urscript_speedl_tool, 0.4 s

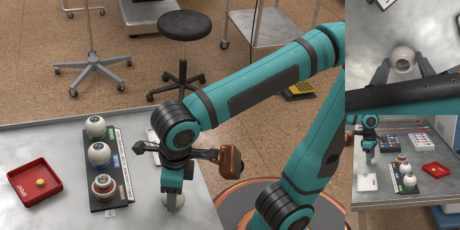R 12 774 643, 0 100 0, 11 0 99, 56. Camera 1655, 1 63 78, 100 -1 0

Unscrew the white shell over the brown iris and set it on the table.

speedl(in_tool([-0.002, -0.001, 0.010, 0.00, 0.00, 0.00]), a=5)
rq_move(90)
